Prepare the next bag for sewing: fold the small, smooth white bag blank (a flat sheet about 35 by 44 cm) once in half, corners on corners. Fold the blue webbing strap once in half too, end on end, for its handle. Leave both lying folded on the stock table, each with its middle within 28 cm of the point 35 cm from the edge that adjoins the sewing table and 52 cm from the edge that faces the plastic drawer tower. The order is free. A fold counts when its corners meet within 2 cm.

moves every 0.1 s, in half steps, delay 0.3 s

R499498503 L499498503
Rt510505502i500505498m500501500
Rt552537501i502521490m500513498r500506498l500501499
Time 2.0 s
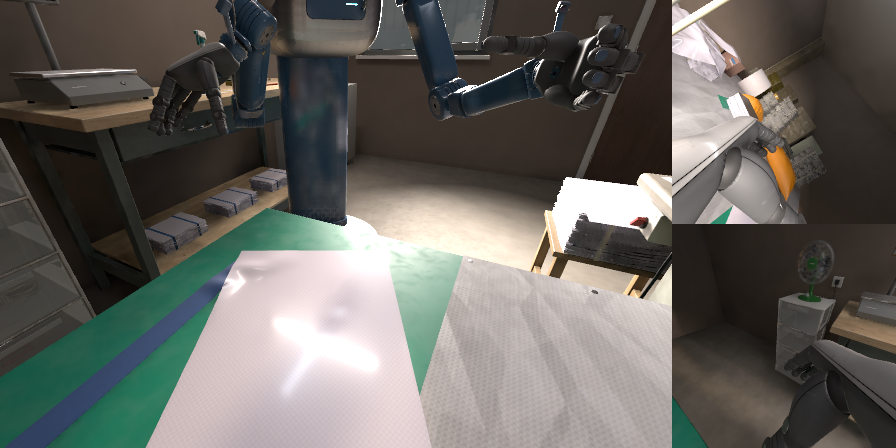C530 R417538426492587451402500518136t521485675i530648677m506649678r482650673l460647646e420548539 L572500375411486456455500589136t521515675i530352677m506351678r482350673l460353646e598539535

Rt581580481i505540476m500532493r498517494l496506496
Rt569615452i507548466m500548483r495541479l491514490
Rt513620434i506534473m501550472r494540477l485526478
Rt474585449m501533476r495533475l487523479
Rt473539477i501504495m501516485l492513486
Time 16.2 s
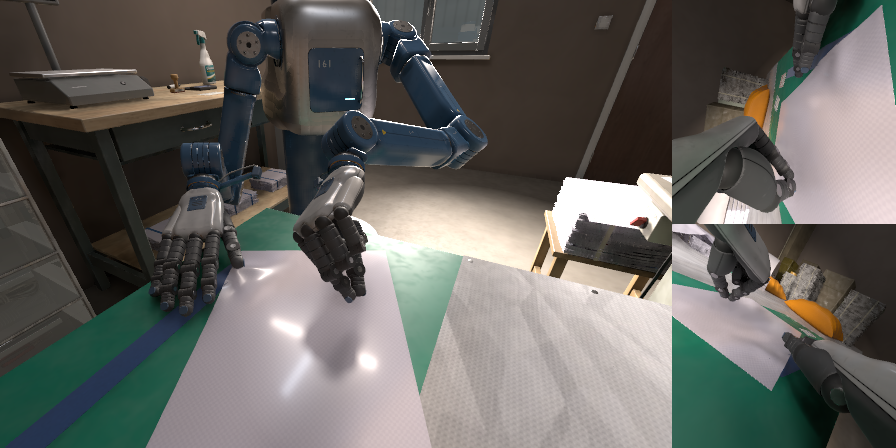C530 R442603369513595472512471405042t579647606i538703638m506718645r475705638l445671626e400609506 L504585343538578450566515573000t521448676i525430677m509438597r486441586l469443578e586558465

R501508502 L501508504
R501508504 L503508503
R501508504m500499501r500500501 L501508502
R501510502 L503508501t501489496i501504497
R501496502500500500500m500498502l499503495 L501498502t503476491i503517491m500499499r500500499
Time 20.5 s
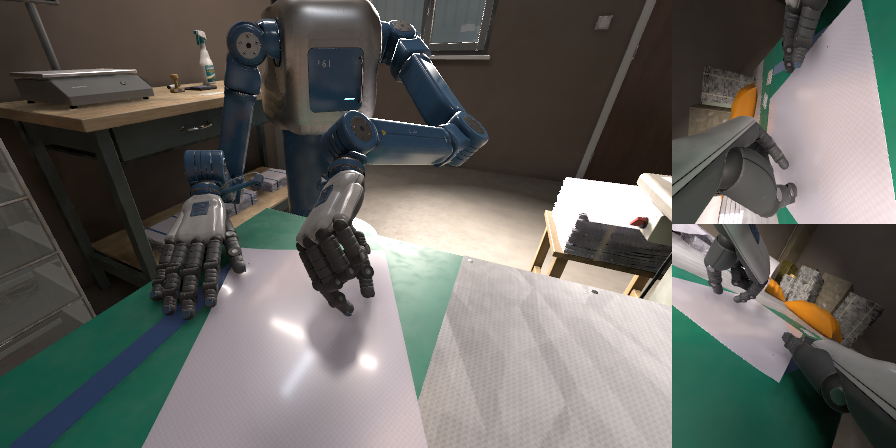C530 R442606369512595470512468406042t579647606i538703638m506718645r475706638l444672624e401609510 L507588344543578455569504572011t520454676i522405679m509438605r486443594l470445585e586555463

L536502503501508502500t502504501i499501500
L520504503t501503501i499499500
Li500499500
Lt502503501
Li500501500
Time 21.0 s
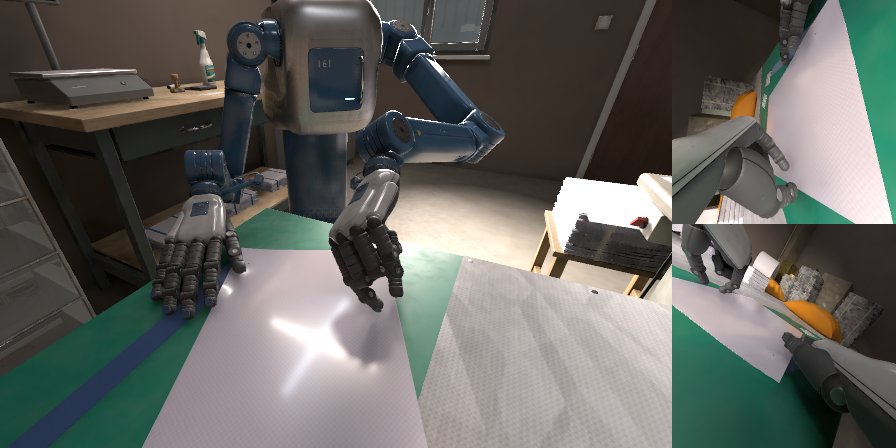C530 R442606369512595470512468406042t579647606i538703638m506718645r475705638l444672624e401609510 L519588345538579451576504565009t521454676i522409679m509438605r486443594l470445585e598554468

Lt503504501
R496504506
R489504511
R479504517 Lt504505502i500501500
R471504520m499497504
R466504522
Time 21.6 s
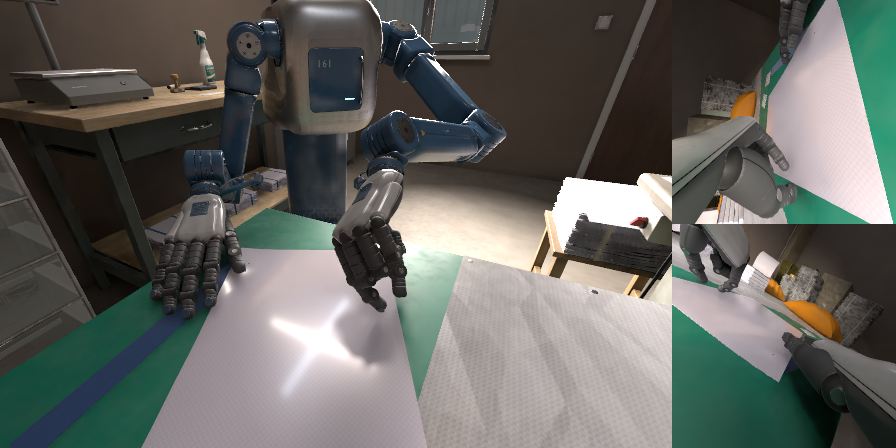C530 R441606369512595470512468406042t579647606i538703638m506718645r475705638l444672624e400609510 L520588345537579451576504565010t520455676i522408679m509438605r486443594l470445585e599554468

R468504521 Lt504505501
R473502519506502500500r499498503 Lt504506501
R482502514
R490504508 L505504502e504496499
Lt505505501
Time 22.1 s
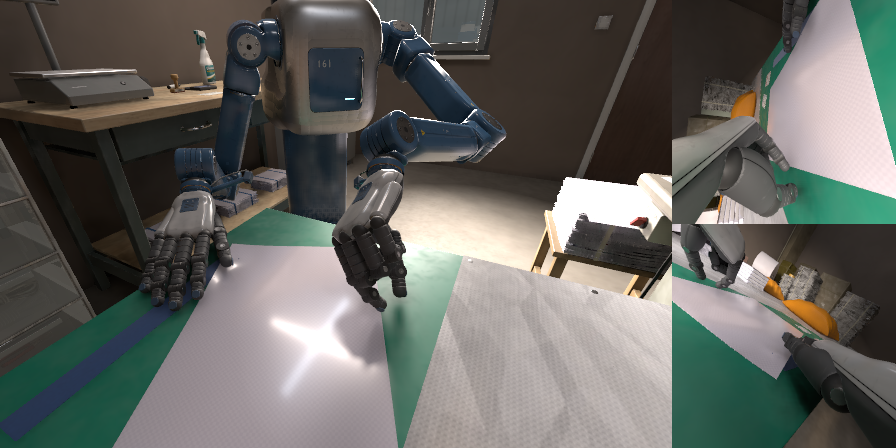C530 R435606373512595470512468406042t579647606i538703638m506718645r475705638l444672624e395608516 L519588345537579451576504565010t520455677i522409679m509438605r486443594l470445585e599554468

hold
hold
R499494503 L503496503
R499486503 L505484502t505504501
R500478500 L507466506498496501500
R502474499504498499500 L513452510496494501500t500499500
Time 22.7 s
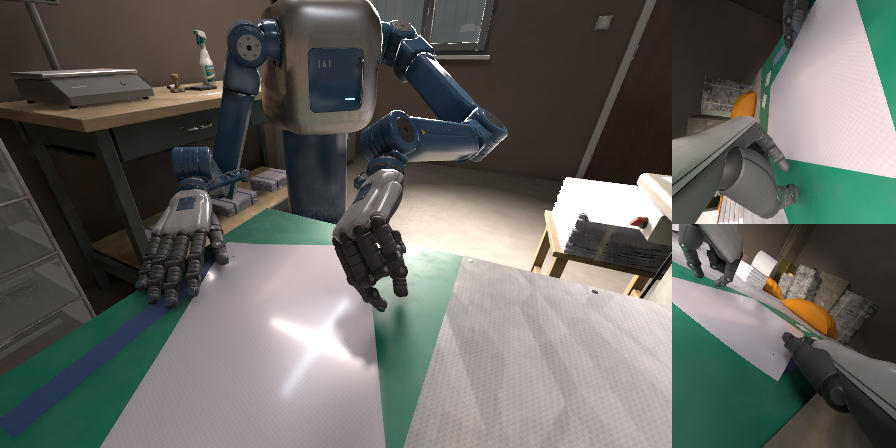C530 R432606375512595470512469406042t579647606i538703638m506718645r475706638l444672624e394607517 L520588345538579451576504565012t521457677i522409679m509438605r486443594l470445585e600553468

R502472499504492499500m500501499r500501498 L522442524494490500500t497496499
R504476499502484499500m500502497r500502498 L538440537492488501500t496496499
R509478494503474501500m501503497r500502498 L549444547492488501500
R513480490504468500500 L557456553494488500500
R518482486506466500500 L560464554496490500500
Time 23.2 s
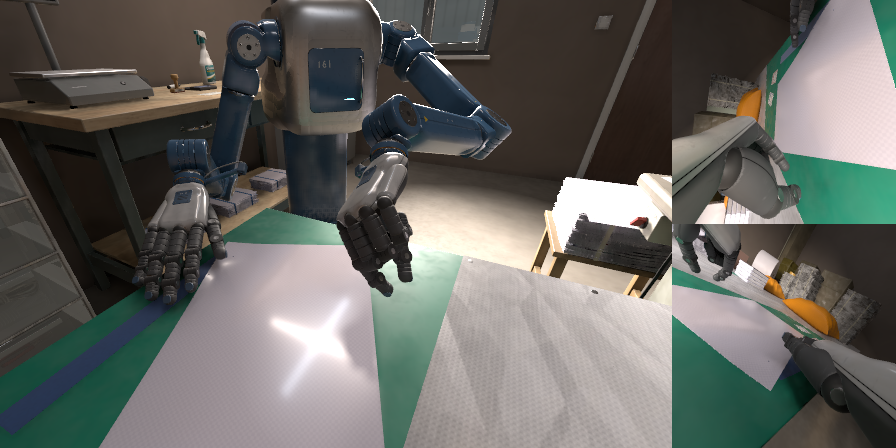C530 R432602375513595473513471405041t579647606i538703638m506715648r474704641l444672624e391606513 L522580347539578451573506568014t524459677i522409679m509438605r486443594l470445585e602552468

R522488485506466498500 L562472555496490500500
R524492484504466499500m500500499 L565476556496490500500e553500541
R524500484503466497500m500501499 L564480559496490501500e554500545
R523508487503466497500m500500499 L565482560496490500500e553500548
R519516488503468497500 L567488560496490500500
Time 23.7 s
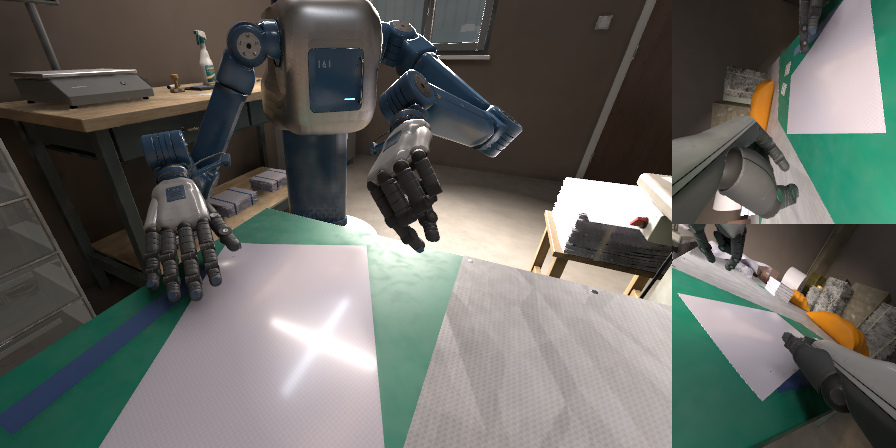C530 R436598372518596481539475411042t579647606i538703638m507718645r474706639l444672624e378599501 L536569359542575449567512573012t521457677i522409679m509438605r486443594l470445585e615553477

R512520493504472499500 L567490560497490499500
R505520496502478499500 L567494560497490499500
R502520499501488497500 L567494560496490500500
R503518501 L565498562496490500500
R501516504e513510506 L567500562496490500500
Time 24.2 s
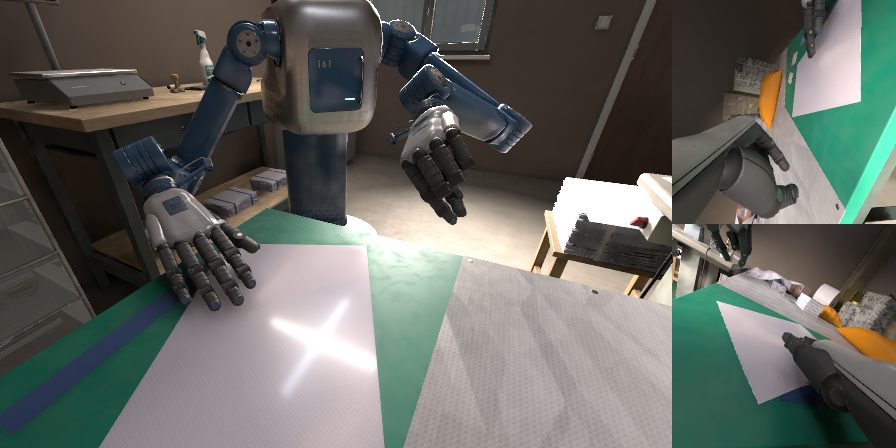C530 R441601369523597490563478426042t579647606i538703638m507718644r474706639l444672624e371592490 L553565374545573449561516578012t521457677i522409679m509438605r486443594l470445585e629554491

R504514505m499498502r501498502 L567504560496488500500
R515512505503502503500m499498503 L566512558494486500500e540498570
R529510508503504503500m499497504r501496504l500503496 L561514556494486500500e536500570
R553508514506508504500m499496505l500501498 L547520542494486500500
R574506518506510504500r501495505l500501497 L528518528494488500500
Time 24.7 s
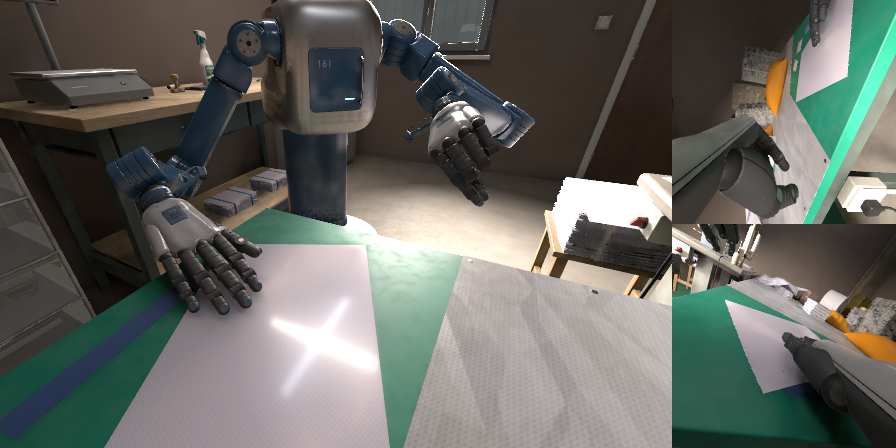C530 R442604369525596490567475430043t579647606i538703638m507720642r475708636l444672624e372593491 L570565389549571449554520581012t521457677i522409679m509438605r486443594l470445585e642555509

R585506520506510504500m500495506l500501496 L513514512496492500500
R587508519506510504500r501496505e559526487
R587508519508510503500m500495506r501496505l499504493e565526485
R587506519508510503500r500495506l499502498e566526483
R586506518508510503500m500494507e566524483
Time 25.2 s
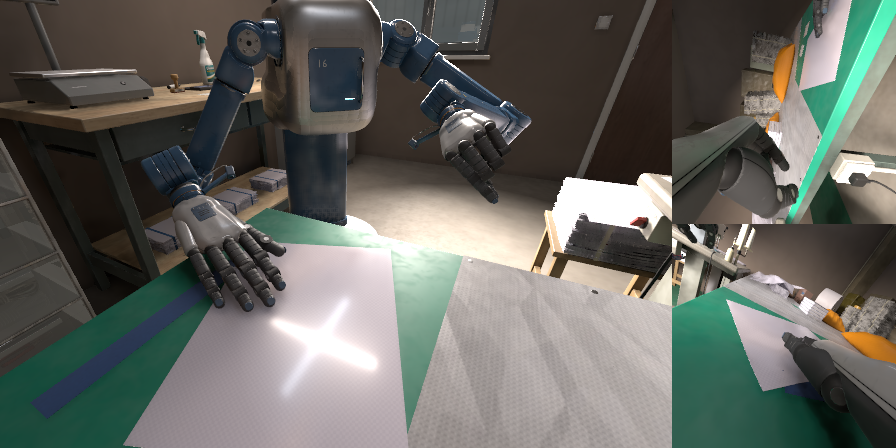C530 R455604371524596487561474425043t579647606i538703638m506720643r475707636l444673624e379597492 L580569398553569450546526585012t521457677i522409679m509438605r486443594l470445585e647557522

R586506518506510504500r500495507l500499503e571522483
R586506518508510503500m500494507r501495506
R586508518508510503500r501494506
R586508518508510503500
R586508518508508503500m500494506
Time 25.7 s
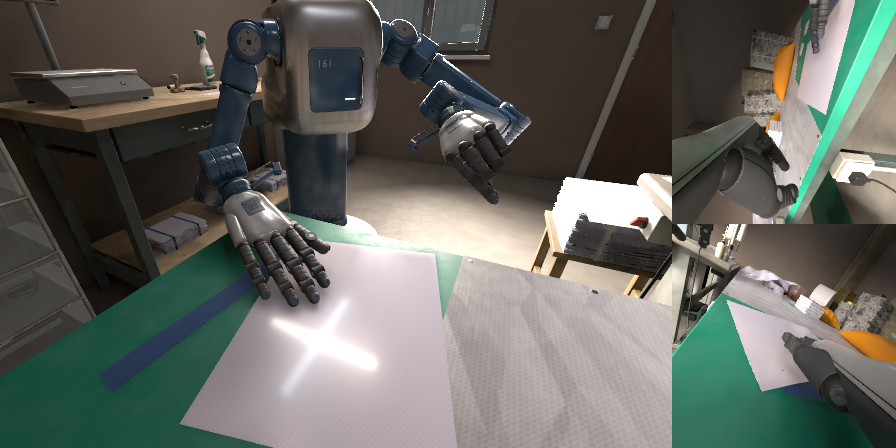C530 R474604375523596485554474420043t579647606i538703638m506719643r475707637l443675620e396604492 L580569398554568451545526585012t521457677i522409679m509438605r486443594l470445585e646557522

R586508516508508503500
R586508516508510503500e563504475
R586508516508510503500r501496505e538494459
R586508516508510503500e522488446
R583508515510510503500e529488448
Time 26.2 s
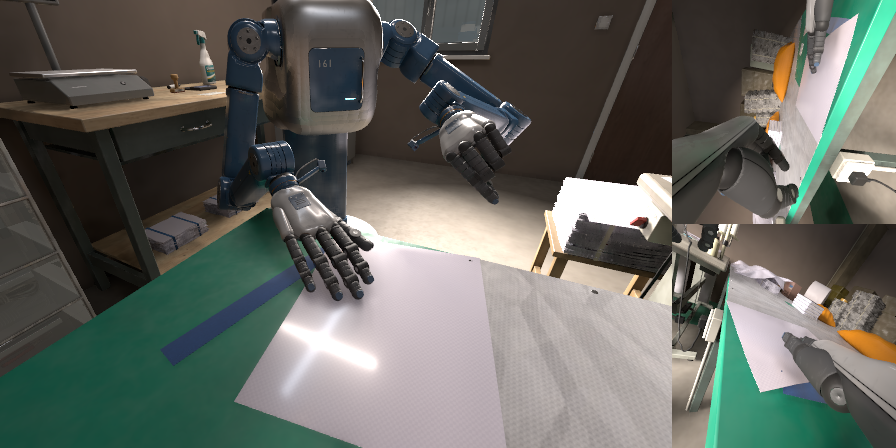C530 R498604378522596482545474414042t579647606i538703638m506717645r475705639l443675621e414609492 L580569398554568451545526585012t521457677i522409679m509438605r486443594l470445585e646557522

R586508516510508503500m500496505e532484444
R586508516509508501500r501496504e528480435
R581508513509508501500e524476430
R562508510509506501500e522480442
R542506507509504501500e520484458
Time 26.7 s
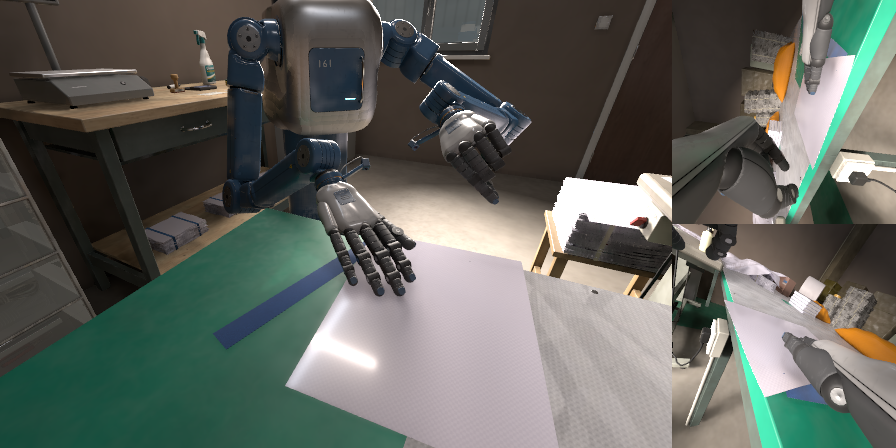C530 R519604381519596480536475410042t579647606i538703638m506718645r475705639l443675621e422607483 L580569398554568451545526585012t521457677i522409679m509438605r486443594l470445585e646557522

R519508505r501497504e512490476
hold
hold
hold
Rm500494506
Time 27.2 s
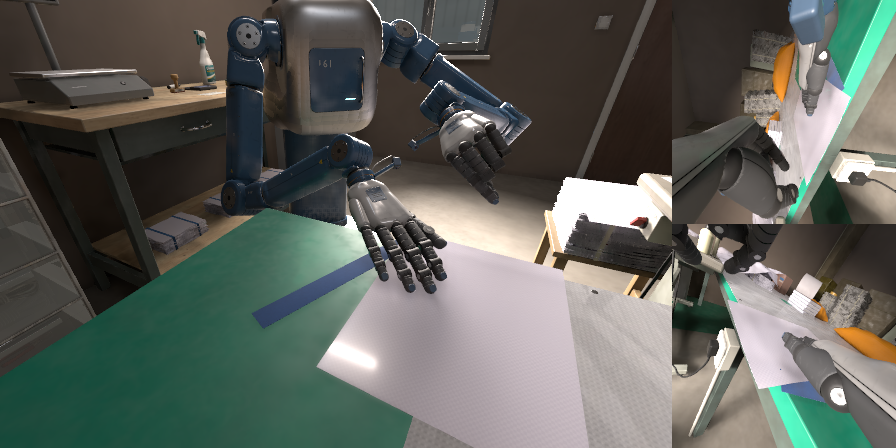C530 R533604383517596479530475408042t579647606i538703638m506718645r475705638l443675621e425604473 L580569398554569451545526585012t521457677i522409679m509438605r486443594l470445585e646557522

hold
hold
hold
hold
R501498502
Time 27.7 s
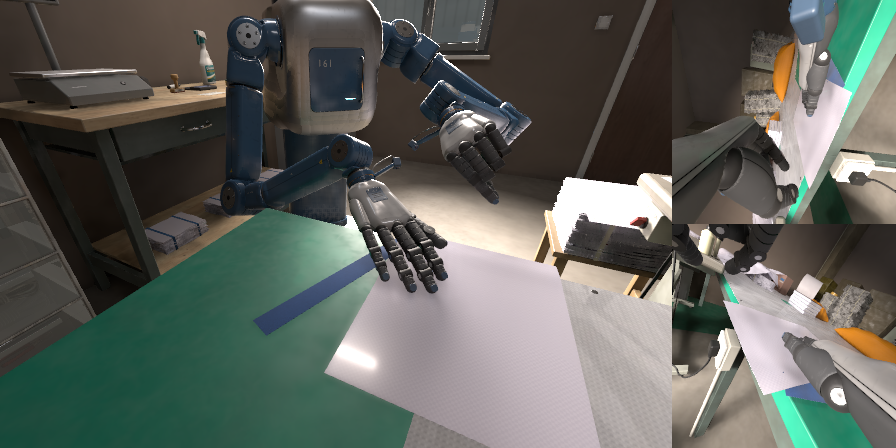C530 R533604383518596479531475408042t579647606i538703638m507718645r475706638l443675621e425604473 L580569398554569451545526585012t521457677i522409679m509438605r486443594l470445585e646557522

R501490502
R500482500
R496476501m499497504r500498502 L496500501498498501500
R487474510504492500500m499499502r500501499 L497514503489498504500
R471476520503484501500m500502498r499503497 L496532506480498510500
R447482536502480499500m500504495r499503496 L497544510471498514500
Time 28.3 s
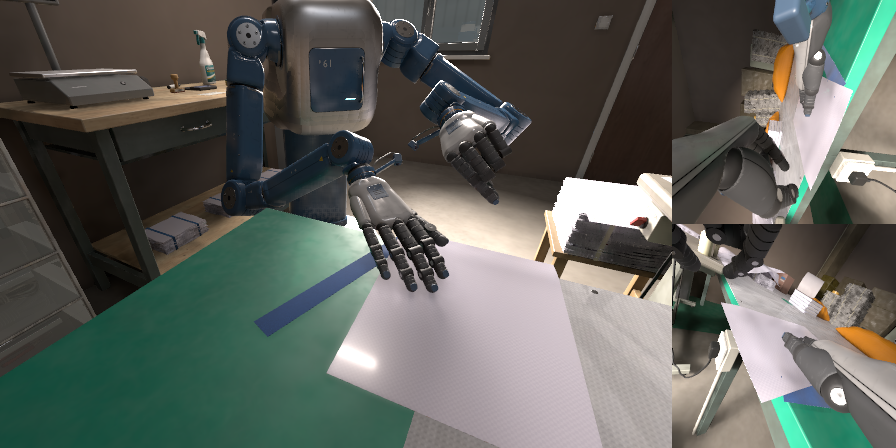C530 R533602383518597481531477408040t579647606i538703638m507714649r476703642l443675621e426603472 L580569398554569451545526585012t521457677i522409679m509438605r486443594l470445585e646557522

R427486550502478499500 L495548509467498515500
R416492559502478499500 L495550509465500514500
R416496559502480499500m500501499 L494548507465500514500
R418504558504480500500 L495546504465498514500e464558566
R419512556504480500500 L494544500464498517500e454562557
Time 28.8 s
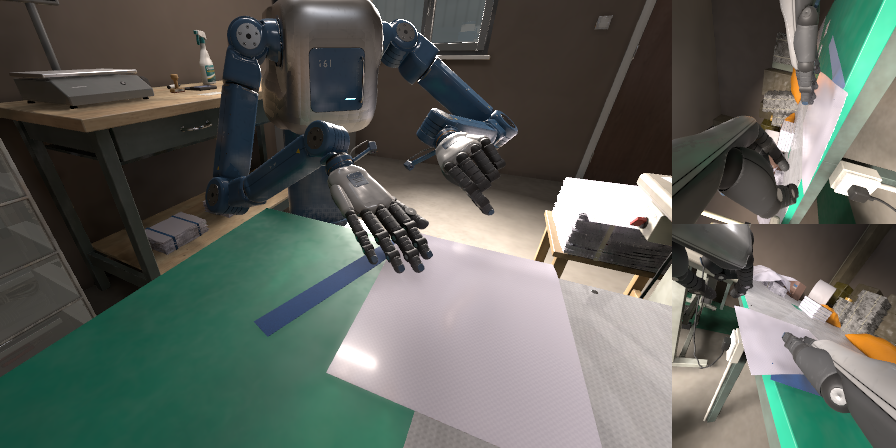C530 R522597392520597485545478413042t579647606i538703638m506717645r475705639l443675621e414602472 L579578399547563438539547579011t521457677i522409679m509438605r486443594l470445585e644566534

R436518545504480500500 L492540497464498517500e444564550
R457524532504482500500 L491540493465498514500
R480522514503488501500 L487534484465498514500
R491522506 L483532472467498515500
R499518503 L474522456475498512500
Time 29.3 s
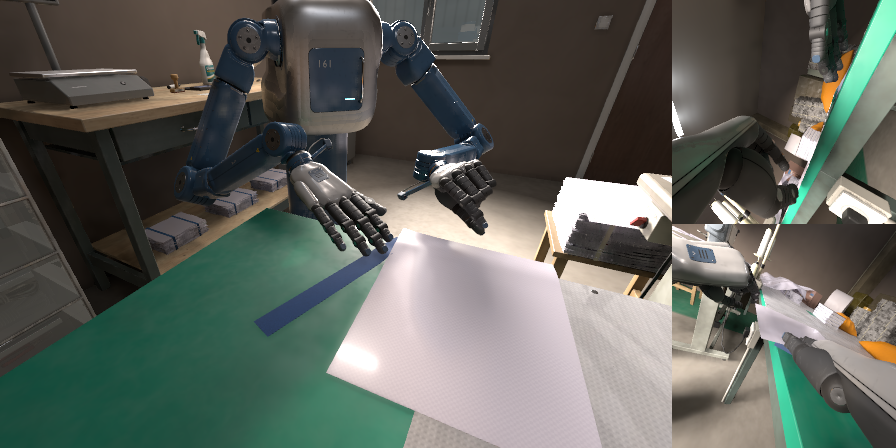C530 R504600405522597490559478423042t579647606i538703638m506718645r475705638l443675621e386597482 L577587398540548422529574561011t521457677i522409679m509438605r486443594l470445585e635580550

R499518503 L469510443483498507500t500499500i500503500
L474502450490498502500t500495500i500506500
R499510503m500496504r500498503 L482498466i500506500
R499506503505500502500m500495506r500497504 L492498486500500500500t500495500i501506500
Rr500496505 L499496496t500495500i501506500
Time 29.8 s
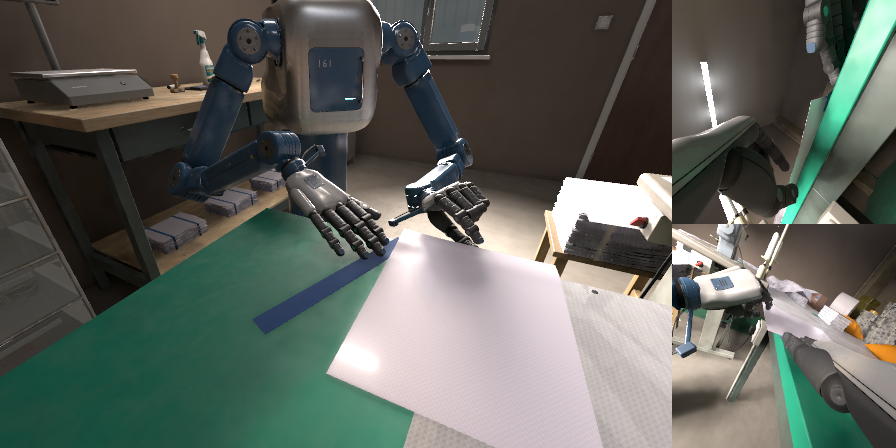C530 R502604406523597490562477425044t579647606i538703638m506721641r475708635l443675621e380595485 L571592387537534414520588543010t521456677i522411679m509438605r486443594l470445585e618594549

Rm499494507r500496506 Lt500496500i501506500
Rm499494507r500495506 Lt500495500i501506500
Rm499494508 L501496502t500495500i501507500
Rm499494508 Lt500495500i501507499
Rm499493507r500495505 L501496502t499495500i500507499
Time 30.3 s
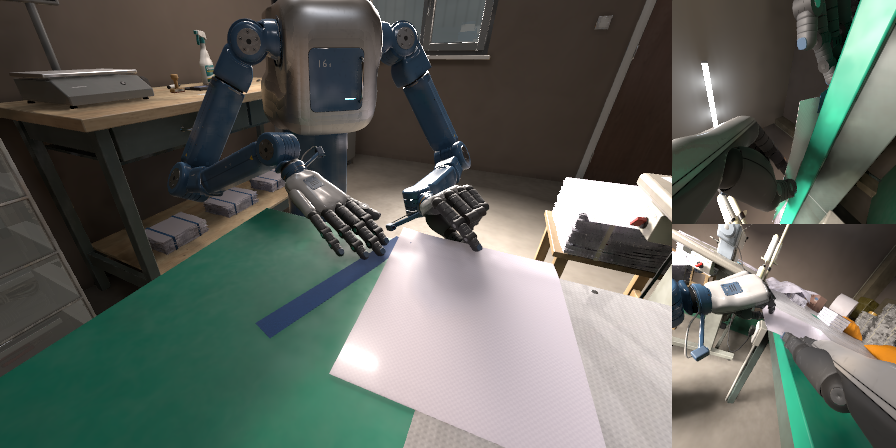C530 R502604406523597489562476425043t579647606i538703638m507720642r475708636l443675621e379596486 L570592384537533413520588543000t522448677i523420679m509438605r486443594l470445585e614595545

Rr499495505 L501496502t499494499
Rm499493507 Lt500495499i500503499
L500496500t500493498i501508498m500500499r500500499l500500499
Rr499496505 Lt501488495i502514495m500500496r500500496l501500496
Lt502483494i504519493m500500495
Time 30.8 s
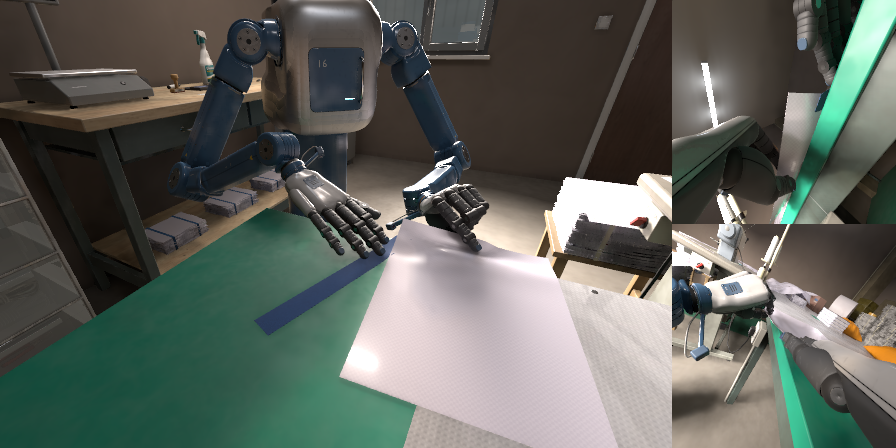C530 R502604406524596489562476426042t579647606i538703638m507718644r475706638l443675621e379596486 L570592384537533413520588543000t521444677i523424679m509438605r486443594l470445585e615595545

L501498502m500500495r500500496l501499496
Rm498493508r499495505 Lt501482494m500500496r500500496l501499496
Lm500500496r500499496
Li501518493m500500496r500499496l501499497
Lm500500496r500499496l500499497
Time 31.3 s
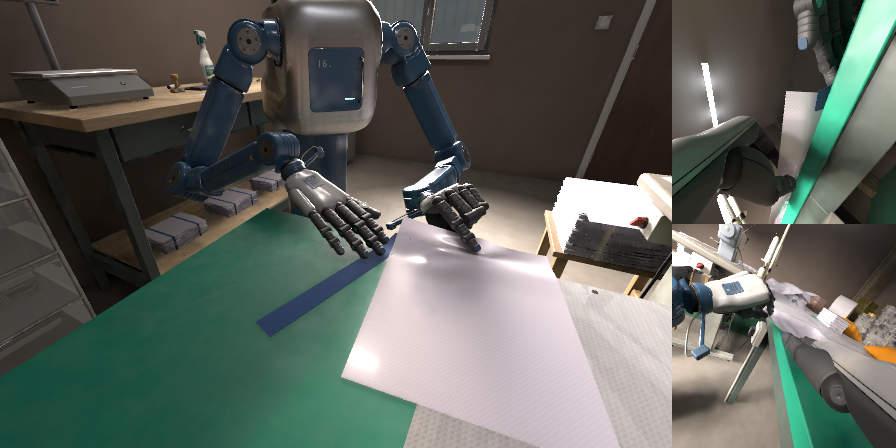C530 R502604406524596488562476426042t579647606i538703638m507718644r475706638l443675621e379596486 L570591384537533413520588543000t523444677i526426679m509438599r486443589l470444580e615595545

Lm500500496r500499496l500499497
Lm500500496r500499496l500499497
L504498500m500499496
Rr499496504 L512496502500502500500r499498498l500499498
L520492503500506500500m500498498r499498498l500499499
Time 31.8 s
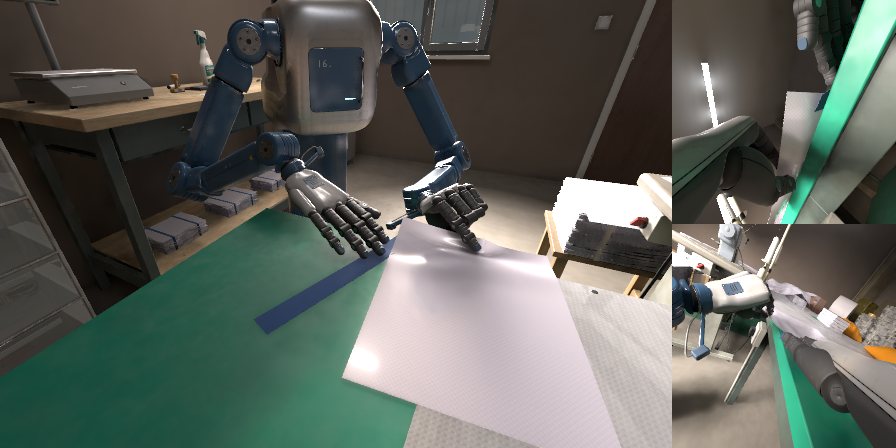C530 R502604406524596488562475426042t579647606i538703638m506718645r475705639l443675621e379595486 L570591384537533413520588543000t522444677i524426679m509438593r486442583l470442575e615595545

L529488503500508500500
L538488504500508500500r500498499e542472509
Rr499497504 L543486505500508500500e545468510
Rm496493508 L546484503499508498500e546466512
L545484504499510498500e544466513
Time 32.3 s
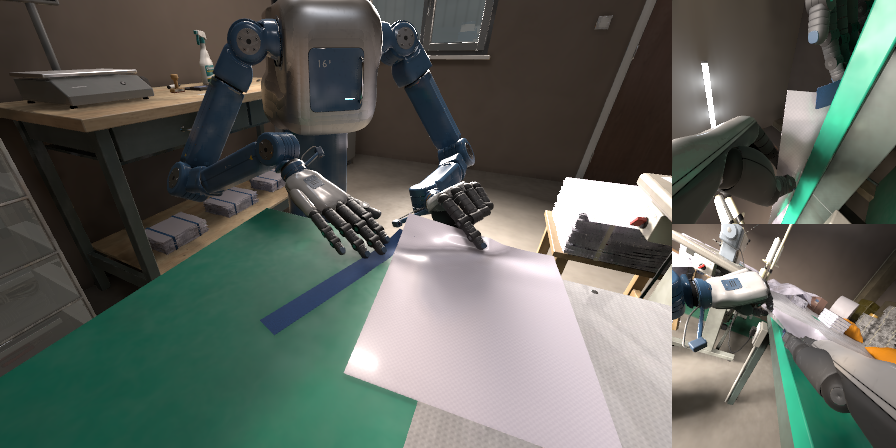C530 R503604406524596489563476426042t579647606i538703638m508718644r476705638l443675621e379595486 L573590384534534412522588542000t522444677i524426679m509436589r486440580l469441572e618593546

Rm495492508 L543486505500510500500e542468514
L541488505500508500500e537470511
Rm495493507r498497503 L527490504500506500500
Rr498498503 L512494502
Rm496494506
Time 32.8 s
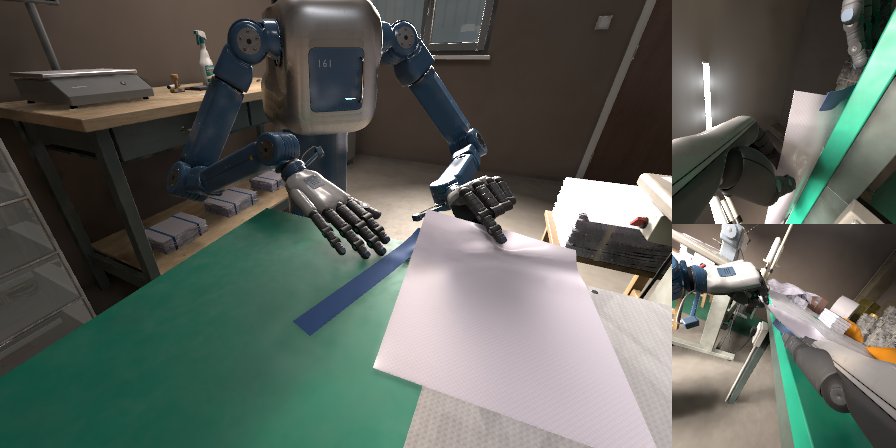C530 R503604406524596489563476426042t579647606i538703638m507717645r476705639l443675621e379595486 L584587385527534410525588540000t522444677i524426679m509436589r486439580l469441572e629585549

Rm496494506r498498502
Rr498495505
hold
R496502501r498499501 Lt502476491i504525490
R496492500m496495506r498499501 Lt502473490i504527489
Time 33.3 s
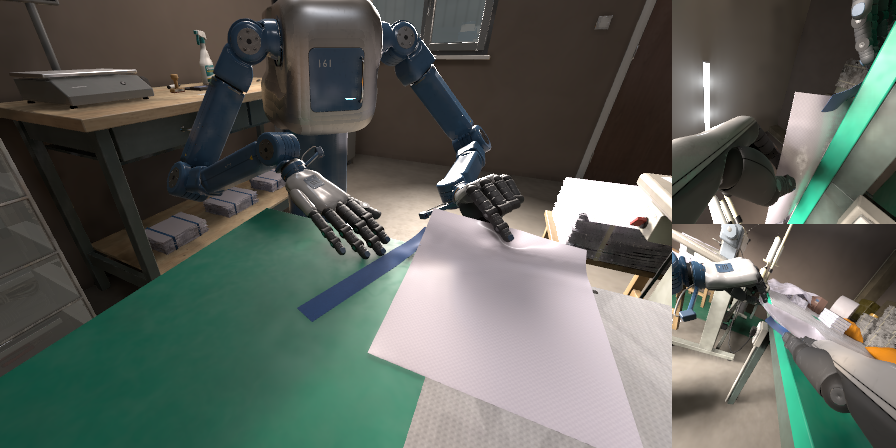C530 R502604406524597489563476426042t579647606i538703638m506717645r475705639l443675621e379595486 L586587385525534409526588540000t522444677i524426679m509436589r486439580l469441572e633582551

R500480500508502503500
R503470501505496502500m497496504r500499500 Li504527488
R515468505504490500500m499498502r501501499
R526470507503484501500m502503496r502502498
R535486512502482499500m503505495
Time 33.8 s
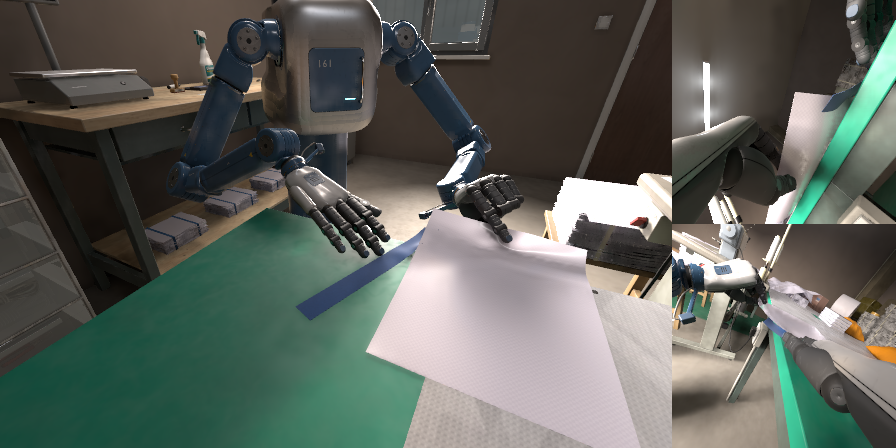C530 R503601406523597491564478426040t579647606i538703638m503713650r473704640l443675621e380595484 L586587385525534409526588540000t523444677i526427679m509436589r486439580l469441572e633582551

R536508514500482500500m503505495
R527524513500484500500
R514530509501488497500
R503528503501494497500
R499526503
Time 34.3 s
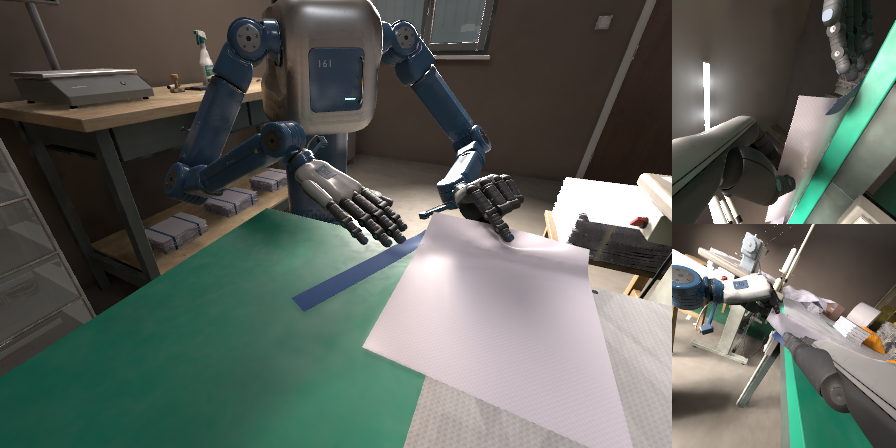C530 R510599409523597495574480436042t579647606i538703638m506718645r475706639l443675621e383593475 L586587385525534409526588540000t521444677i523427678m509436589r486439580l469441572e633582551

R499524503500500500500
R497526503m500497503
R497528503r499496504 L496490500502500499500
R497530503m500494506 L488474498509500494500
R499526503m500492509r499493508 L482452498512500491500
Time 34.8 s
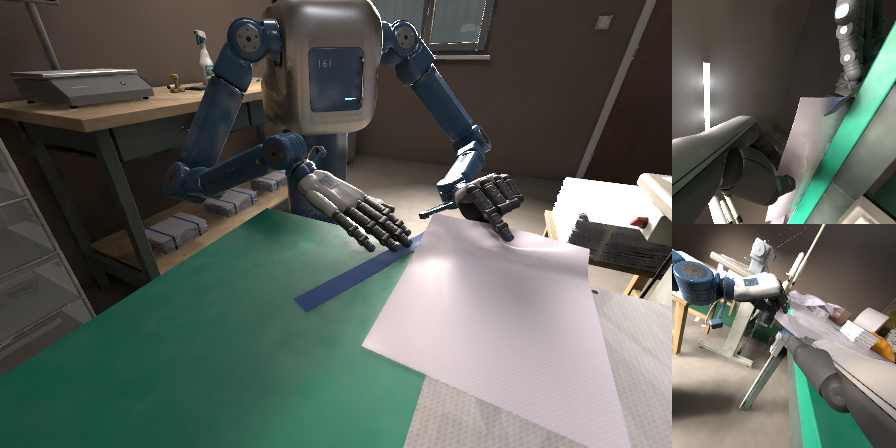C530 R511604409525597494576477440044t579647606i538703638m506721641r475709635l443675621e381593477 L586587385525534409526588540000t521444677i523427678m509436589r486439580l469441572e633582551

R497522503m500491511r499492510l500499501 L478436500513500490500e532466472
Rm500490512r499490511 L474430499514500492500e537456462
R498518505m500489513r499489512 L467424498514502492500e537452453
Rm500488514r499489513l500499500 L463430499512502493500e528456450
Rm500487515r499489513l500501498 L464444501510500494500
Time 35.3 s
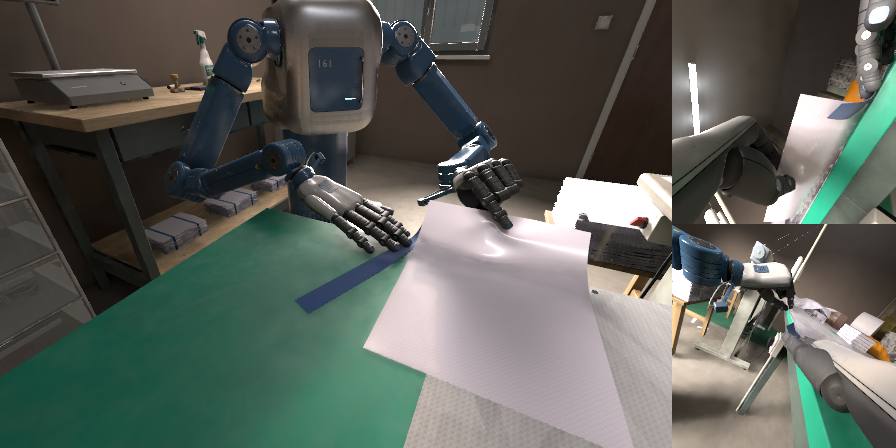C530 R511607409527596491576473441045t579647606i538703638m506723638r475711632l443675621e380594481 L583577385528539412531583546000t521443677i523426678m509436589r486439580l469441572e636578548

Rm500487515r499488514l500500499 L472462500507500495500
Rm500486515r499488514 L486480501504502499500
Rm500486515r499487514
Rm500486515
R497522503515500511500m500486515r499487513
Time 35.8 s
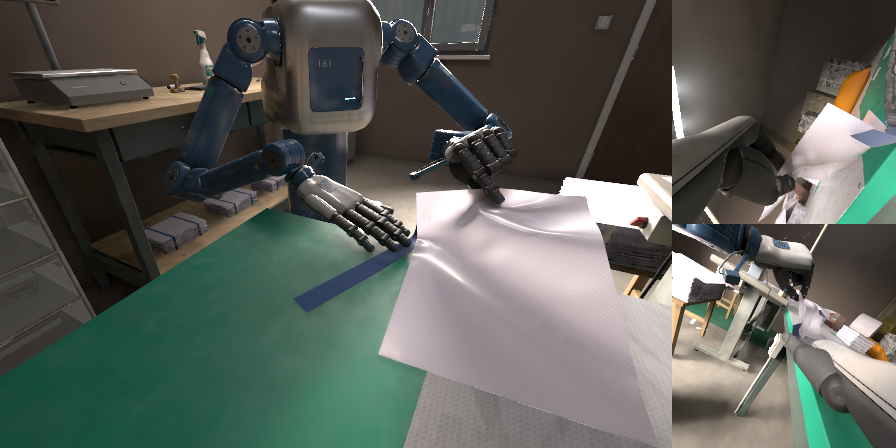C530 R512606409528595490575472441043t579647606i538703638m506721641r475708635l443674620e379594482 L575564385530545416535577554000t521443677i523426678m509436589r486439580l469441572e642569537

Rm500486515
Rm500486515r498487513
R496524506
Rm500486514
hold
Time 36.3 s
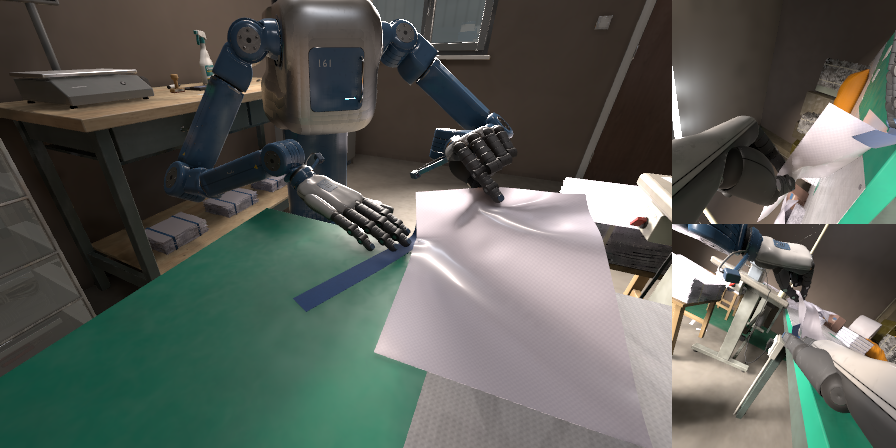C530 R512606409529595489575471441042t579647606i538703638m506719644r475706638l443674621e379594482 L575564385529545416536577553000t521443677i523426678m509436589r486439580l469441572e643569537

hold
hold
Rm501486514
hold
hold
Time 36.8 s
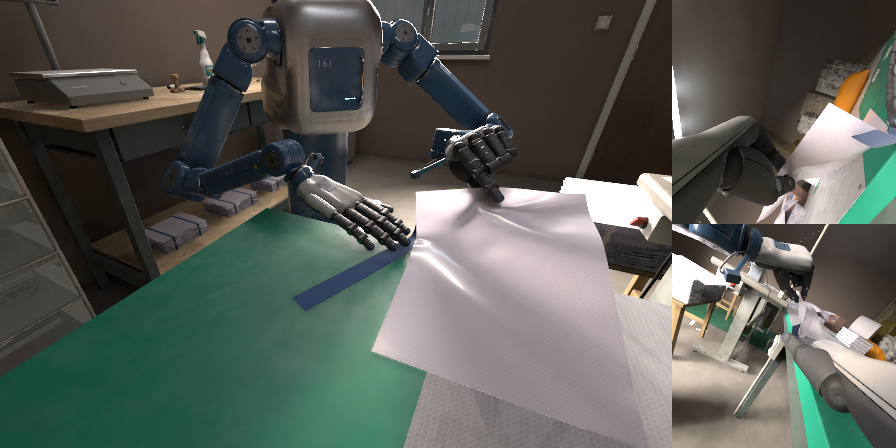C530 R512606409529595489575470441042t579647606i538703638m506718644r475706638l443674621e379594482 L575564385529545416536577553000t521443677i523426678m509436589r486439580l469441572e643569537

hold
Rm501485514
hold
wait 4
Rm500486514
hold
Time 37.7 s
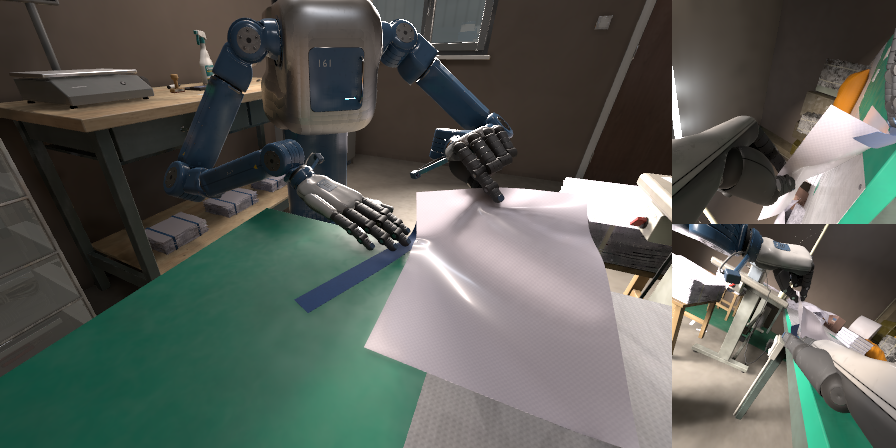C530 R512606409529595489575470442042t579647606i538703638m506717645r475705639l443674621e379594482 L575564385529545416536577553000t521443677i523427678m509436589r486439580l469441572e643569537

hold
hold
hold
L500498500
L504494500
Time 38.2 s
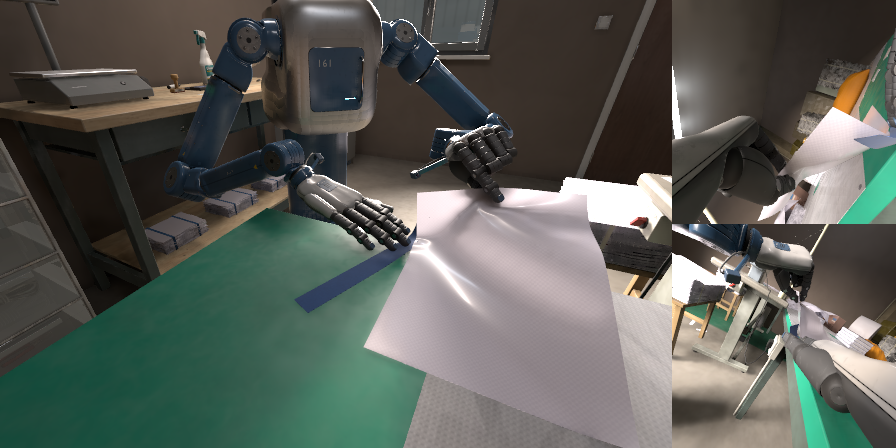C530 R512606409529595489575470442042t579647606i538703638m506718645r475705639l443674621e379594482 L575564385529545416536577553000t521443677i523427678m509436589r486439580l469441572e643569537

Rr498489511 L509490501
Rm500487515 L509490501
L509490501
L509490501
Rm501488512 L510490503
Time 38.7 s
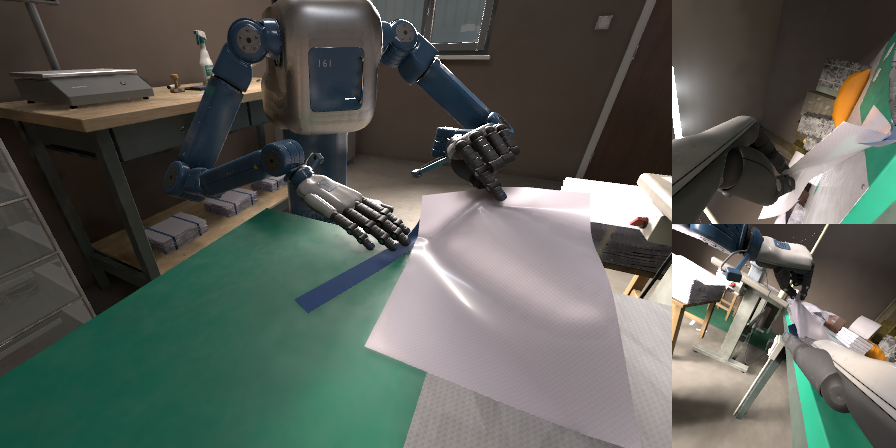C530 R512606409529595489575470442042t579647606i538703638m506718644r475705639l443674621e379594482 L576563385529545416536577553000t521443677i523427678m509436589r486439580l469441572e643568537

Rm501489511 L509490501
Rr497489511 Li505527489
Rm501486513
hold
Lt503471489i505527489
